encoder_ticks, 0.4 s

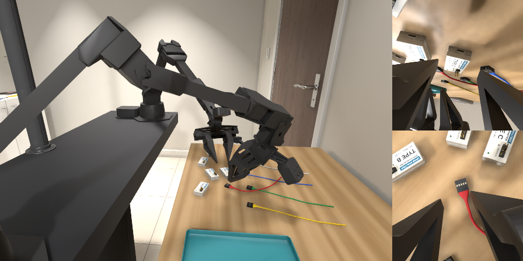R joints 31 47 61 25 84 60, 453 -138 42, -37 26 -89, 58 82 0, 27. L joints 48 38 90 60 18 -74, 424 -16 37, 25 -67 -70, 94 35 0, 38. Camera 391 -637 337, -8 95 -32, 100 8 0
2398,2586,2746,2328,2998,2735,27,2594,2477,3067,2734,2252,1200,38

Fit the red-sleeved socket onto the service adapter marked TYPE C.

2398,2587,2749,2328,2995,2735,27,2589,2472,3079,2776,2257,1162,37
